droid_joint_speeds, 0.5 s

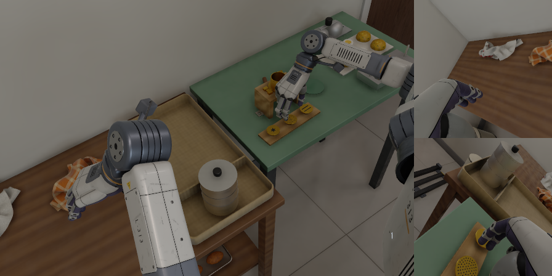R joints -41 56 52 83 102 -86 -83, 282 -613 70, 1 0 -100, 65 76 0, 66, tips 15 4 125, 23 85 126, 6 85 125, -10 40 66, -21 39 60. L joints 91 1 -61 71 46 -100 57, 639 -58 370, 0 0 -100, -100 0 0, 96, tips 15 12 123, 21 -106 124, 4 -106 125, -13 -107 122, -28 -104 102. Torso joints 724. Base. Camera 355 284 965, 16 -64 -75, -99 -13 -10

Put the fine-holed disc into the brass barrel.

[0.19, 0.39, -0.50, -0.35, 0.20, -0.37, -0.91, 0.42, 0.000, 0.017, 0.001, 0.000, -0.007, 0.000, 0.000, 0.000, 0.000, 0.000, 0.000, -0.002, 0.001, -0.002, 0.001, 0.00, 0.00, 0.00, 0.00, 0.00, 0.00, 0.00, 0.00, 0.000, 0.000, 0.000, 0.000, 0.000, 0.000, 0.000, 0.000, 0.000, 0.000, 0.000, 0.000, 0.000, 0.000, 0.000, -0.001, 0.000, 0.000, 0.000]
